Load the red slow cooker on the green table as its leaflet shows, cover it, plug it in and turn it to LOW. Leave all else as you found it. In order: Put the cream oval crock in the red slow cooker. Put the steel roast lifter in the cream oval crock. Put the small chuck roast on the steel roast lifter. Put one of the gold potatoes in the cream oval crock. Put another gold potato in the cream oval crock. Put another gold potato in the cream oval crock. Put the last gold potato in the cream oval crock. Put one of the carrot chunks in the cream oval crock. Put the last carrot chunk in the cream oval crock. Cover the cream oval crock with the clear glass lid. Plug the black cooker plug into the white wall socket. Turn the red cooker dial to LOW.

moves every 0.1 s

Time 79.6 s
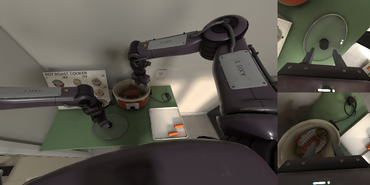C554 R507630351510599506584494447056e561532317 L447652298500600500555500416056e389543272 E488554

R536500454498486501500
R537503452498486502500
R537507452498486502500
R536514453498486501500
R533520455498486501500e534509485
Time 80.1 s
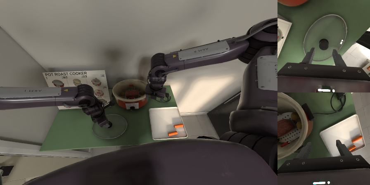C554 R526634326506600505596496471078e587532309 L446651298500600500555500416056e388543273 E488554

R532526457498486501500e532517485
R531529458498486501500e537530482
R531531458497486501500e538538477
R532531458498486501500e538538470
R532530457498486501500e538535461
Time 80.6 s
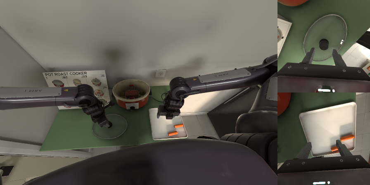C554 R544650302502600502600498499078e608548296 L446651298500600500555500416056e388543272 E488554

R529528460498486501500e534529457
R527526463499487501500e528519456
R522521471499490501500e520508464
R514513481499494501500
R507507490500497500500
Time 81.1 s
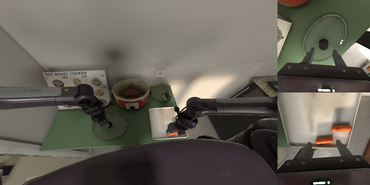C554 R557663285500600500598500519078e621557276 L446651298500600500555500416056e388543273 E488554

R502503496500498500500
hold
hold
hold
R499502498
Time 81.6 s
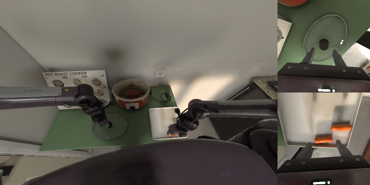C554 R558664284500600500598500521078e622557275 L446651298500600500555500416056e388543273 E488554

R499507498
R499513499
R499516499501499500500
R499514499
R499509499e499506502
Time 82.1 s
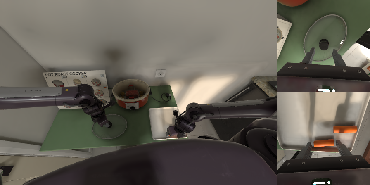C554 R557671284500600500598500522078e620559278 L446651298500600500555500416056e388543273 E488554

hold
R500500498
hold
R499500499500500500479
hold
hold
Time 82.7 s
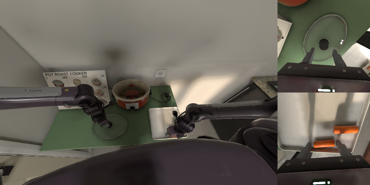C554 R557672284500600500598500522078e620560278 L446652298500600500555500416056e388543273 E488554

hold
hold
hold
hold
R500499499
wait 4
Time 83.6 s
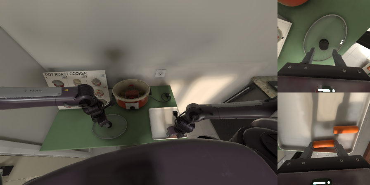C554 R557672284500600500598500522063e620560278 L446652298500600500555500416056e388543273 E488554

R500493499
R499485499
R497472501
R494462505
R485461515500501500500
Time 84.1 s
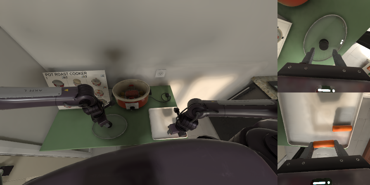C554 R556660286500600501598500522063e622557274 L446652298500600500555500416056e388543273 E488554

R476464525500502500500
R470468533499502499500
R467471536499502499500e469490548
R465472536500502500500e466479545
R465472535501502500500e464467539
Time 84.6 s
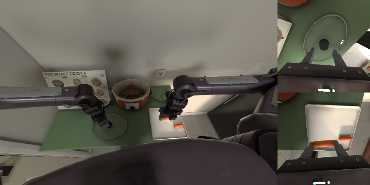C554 R540643303500600500598500518063e609551295 L446651298500600500555500416056e388543272 E488554

R466472535501502500500e461464533
R466474536500502500500e463466526
R465479537500503500500e459470523
R464483539e458477520
R463490540501502500500e457489519
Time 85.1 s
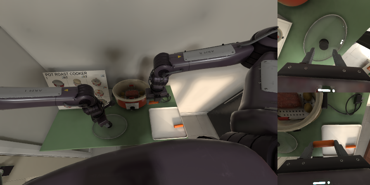C554 R521630325501600500599499514063e587534310 L446651298500600500555500416056e389543273 E488554

R462495541500502501500e457496517
R462497541500502501500e457500515
R463499540501503500500
R463500540
R463500540501502500500
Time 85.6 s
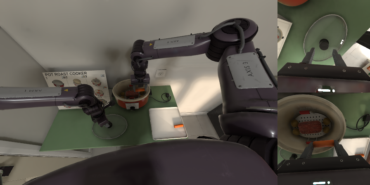C554 R499629348500600500600500509063e562534317 L446651298500600500555500416056e389543272 E488554

R466500537501502501500
R471502532501502501500
R481511522
R490521512
R498532505
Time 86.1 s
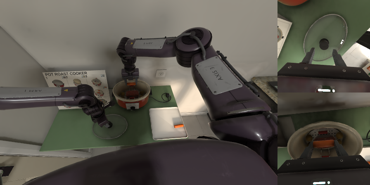C554 R486634363500600500600500506063e541541318 L447651298500600500555500416056e389543272 E488554

R501539501
R503538501
R502534502
R501530501
R501527499
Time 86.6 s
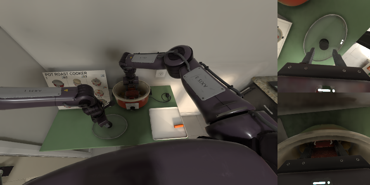C554 R485654365500600500600500507063e536553317 L446651298500600500555500416056e389543272 E488554

R501518498
R502511498
R502505498
hold
hold
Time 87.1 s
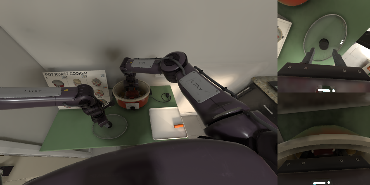C554 R485660365500600501600500507063e534558317 L446651298500600500555500416056e389543272 E488554

R502500499500500500510
R502500499500500500507
hold
hold
hold
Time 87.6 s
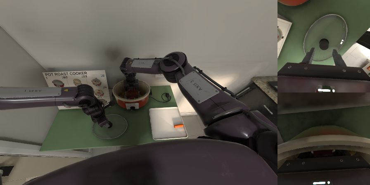C554 R485661365500600501600500506070e534558317 L446651298500600500555500416056e389543272 E488554

hold
R501495498
R501489498
R502478498
R502465499
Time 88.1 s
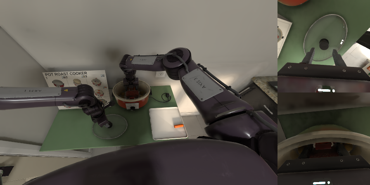C554 R485654365500600501600500507070e536554317 L447651298500600500555500416056e389543272 E488554

R502455499
R502450497
R506455494499500500508
R512467489499499500500
R523480481
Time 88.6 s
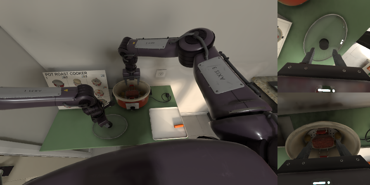C554 R489631362500600501600500507078e545540319 L447651298500600500555500416056e389543272 E488554

R534491473500499500500
R542498468
R544499465499499500500e549494494
R545500464499499500500e548494490
R545500464500499500500
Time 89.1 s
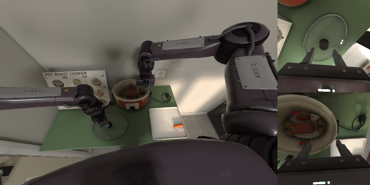C554 R512630344499600501600500509078e573536316 L446651298500600500555500416056e388543272 E488554

R544502464500499500500
R544506465499498499500
R543512466
R542518467499499500500
R541523467
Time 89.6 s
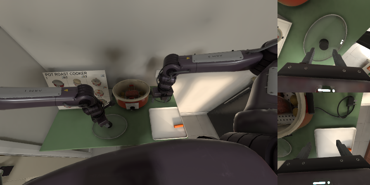C554 R535637325499600500599501511078e598539304 L446652298500600500555500416056e388543272 E488554

R539526468500499500500e531513475
R538528469500498499500
R537528469e531521468
R537528469500499500500e531525462
R538528469500499500500e528522457 Le499502500
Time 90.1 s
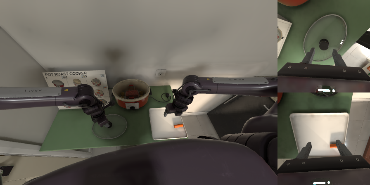C554 R556653308500600500599500514078e616549286 L446651298500600500555500416056e388543272 E488554

R536527471500499500500e522516457
R533524473500499500500e516508461
R525518479e511504471
R516511487
R508506493
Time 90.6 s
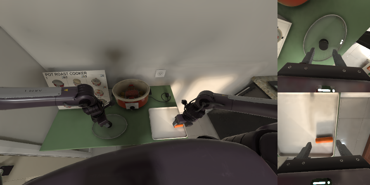C554 R570663298500600500599500515078e625554266 L446651298500600500555500416056e388544273 E488554

R502502496
hold
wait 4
R499499499
hold
hold
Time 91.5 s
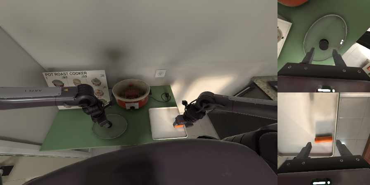C554 R571664297500600500599500515078e626554265 L446651298500600500555500416056e388544273 E488554

R498505499500499499500
R498510499500498499500
R499512499
R499512499
R494507497e497504508
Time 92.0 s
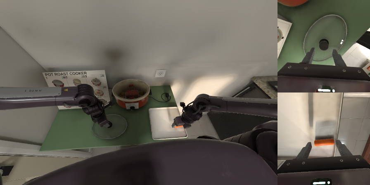C554 R570669297501600500599500517078e624555270 L446651298500600500555500416056e388544273 E488554

R489501497
R487499497
R488499498
R493504498
R497507498
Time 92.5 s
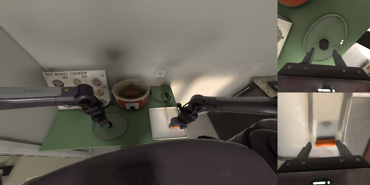C554 R565671296501600500599499517078e622557275 L446651298500600500555500416056e388544273 E488554

R499505499
hold
hold
R500499498500500500479
hold
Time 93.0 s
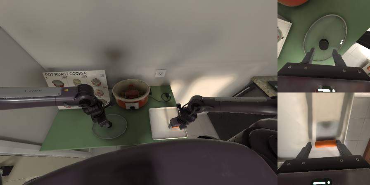C554 R565672296500600500599500517078e621557276 L446651298500600500555500416056e388544273 E488554

hold
hold
hold
hold
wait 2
R500492499
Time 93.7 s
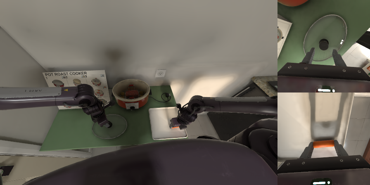C554 R565671296500600499599500517063e621557276 L446651298500600500555500416056e388544273 E488554

R499483500
R495469502
R489459504
R477458512500501500500
R465462520499502499500
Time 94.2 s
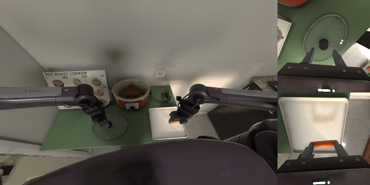C554 R558653301500600500599500515063e622555275 L446651298500600500555500416056e388544273 E488554

R457466526498502499500
R454469527498502500500e465488553
R454470526498501500500e460475549 Le500500500
R454470525498501500500e454464544
R454471525499502500500e451461536
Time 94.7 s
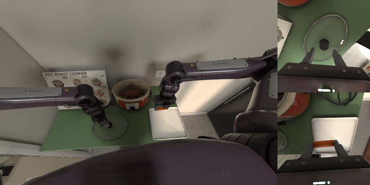C554 R533636316501600496599500512063e602544301 L446652298500600500555500416056e388544272 E488554

R454475527499502500500e449467529
R452482529499502500500e449480525
R450489530499502500500e448493523
R449495531499502501500e447497519
R450498530e446501515
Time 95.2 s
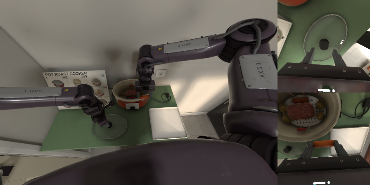C554 R506629333501600493600500508063e574533315 L446651298500600500555500416056e388544272 E488554

R451499529500501500500
R455500526500502500500
R466507520
R479516512500501501500
R492528504
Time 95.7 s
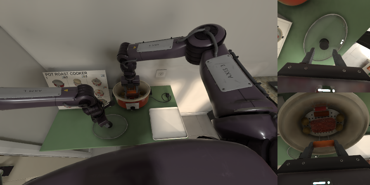C554 R486634344501600492600500506063e550538319 L447652298500600500555500416056e389544272 E488554

R500539498
R503541495
R502537495
R501533496
R501529498
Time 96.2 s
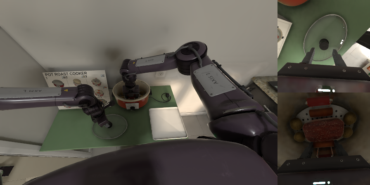C554 R486655343500600492600500506063e546550319 L446651298500600500555500416056e389544272 E488554

R501521499
R501512499
R502505499
hold
hold
R501500499
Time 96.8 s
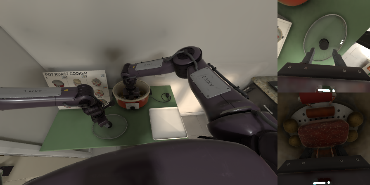C554 R486660343500600492600500506063e545554319 L446651298500600500555500416056e389544272 E488554

L501501499
L502506499
L502513500
L503521501
L503526500
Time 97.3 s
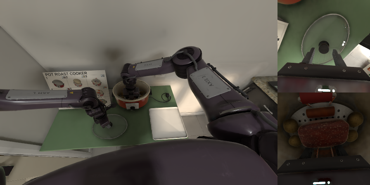C554 R486660343500600492600500506063e545554319 L447659298500600500555500416056e390547274 E488554

L502523499
R501500498500500500510 L501516499500500500465e501516501
R501500498500500500507 L501508499e499512499
Le499506499
hold
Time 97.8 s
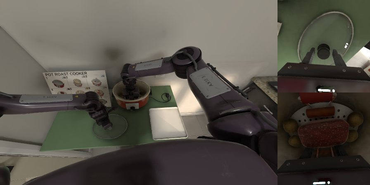C554 R486660343501600492600500506064e544554319 L447666298500600500555500416049e391554275 E488554

hold
hold
hold
hold
R501497500 L501498500
R501492500 L501492500
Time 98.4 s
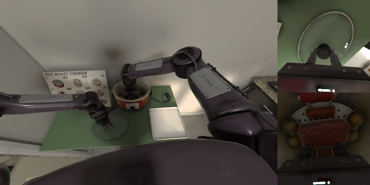C554 R486660343501600492600500506070e545554319 L447665298500600500555500416037e391554275 E488554

R501484500 L501484500
R501471501 L501471499
R501459501 L501459498
R502452502502505498500 L501450498501499500500e494474491
R504451503504511497474e500471497 L500447498e495471490
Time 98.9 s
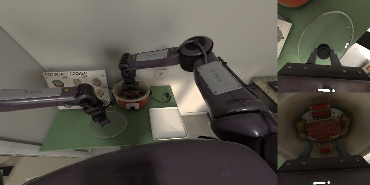C554 R486643344501600494600499503070e548544319 L447648298500600500555500417037e387545271 E488554

R511456505505515496500e501466495 L501446500e498473491
R522464508506518494500e505469494 L504448503e502469493
R535472511507520493500e511472494 L510455512e512466501
R545477512507522493500e517476494 L518463523e523464510
R551484514508523493500e517479493 L526476533e531474521
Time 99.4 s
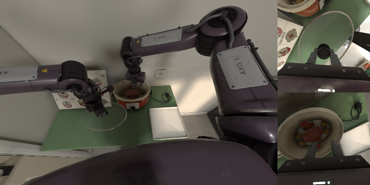C554 R501624350512599504594490467044e555527316 L451623304501600500555500417037e392527270 E488554

R554491514508523493500e517486494 L529489540e535490528
R552501513508523493500e516498498 L530496542e537499530
R550512513508522493500e513508502 L530498542e539502528
R545523511508522492500e506516505 L530499542501499500500e541504526
R541531508508523492500e500522507 L530499541e542505523
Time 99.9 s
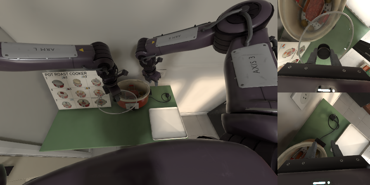C554 R528627357528595510568487428044e563526315 L467621327500600500556500417037e411525284 E488554

R537537507508523493500e495526508 L530499542e546506521
R535538507508523493500 L529499541e548509518
R534538506508523493500 L527499539e549509514
R533538506509522493500 L524499535
R529536504508520493500 L517498525
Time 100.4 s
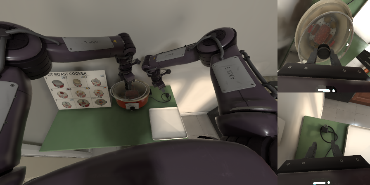C555 R548649362545589507528494404044e561542318 L483621349500600499556500417037e437529293 E488554

R525531502507518494500 L509498513
R516521500505513495500 L502498505
R508512498503507497500
R503505498502503499500
hold
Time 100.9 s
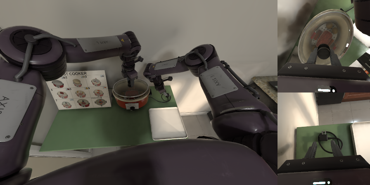C555 R556661363553585504507500400044e557553319 L486621354500600500556500417037e443531293 E488554

hold
hold
hold
hold
L497498497
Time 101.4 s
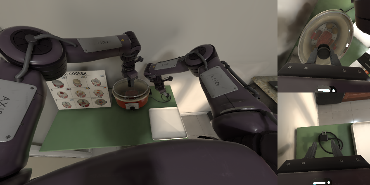C555 R556661363553585504507500400044e557553319 L486621354500600500556500417037e443531293 E488554

R499498497 L496498496
hold
hold
L499498498
hold
hold
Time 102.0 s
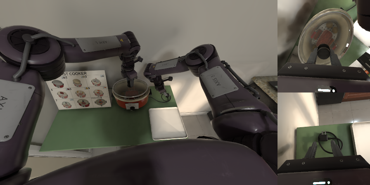C555 R556661363553585504507500400044e557553319 L485621353500600500556500417037e442531293 E488554

R502502499500501500500 L500503498
R505506499 L501508498
R506509499500501500500 L501510498
R507510499 L500509498500500499500
R506510498 L499508497
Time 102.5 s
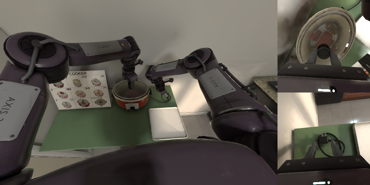C555 R560665363553585503505500400044e558556319 L485627353501600500556500417037e443534294 E488554

R506509499 L498507497
R505508498 L499504498
R504506498 L499500498
R503503499500500500500
hold
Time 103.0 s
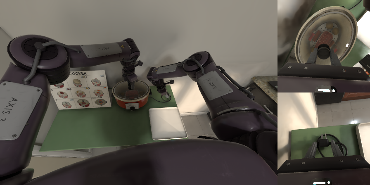C555 R562669363553585503505500400044e558559319 L485628354501600500556500417037e443535295 E488554

hold
hold
R499498498500500500469 L499500498500500500515
hold
hold
hold
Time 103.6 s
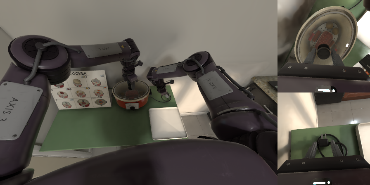C554 R562669363553585503505500400035e558559319 L486629354501600500556500417052e443535295 E488554

hold
hold
R500497498 L499496498
R500491498 L499490498
R500484498502499501500 L499483496500498498478
